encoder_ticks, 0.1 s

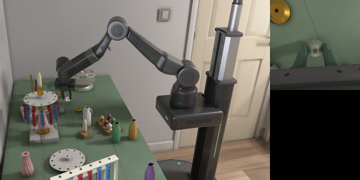R joints 14 65 59 -18 57 -78, 664 -273 49, -7 -25 -97, -96 28 0, 32. Torso joints 449. Base. Camera 785 1353 867, -28 -86 -43, -96 29 6
2206,2792,2718,1842,2702,1166,32,449,0,0,2048

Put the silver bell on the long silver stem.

2238,2751,2721,1848,2731,1122,1,449,0,0,2048
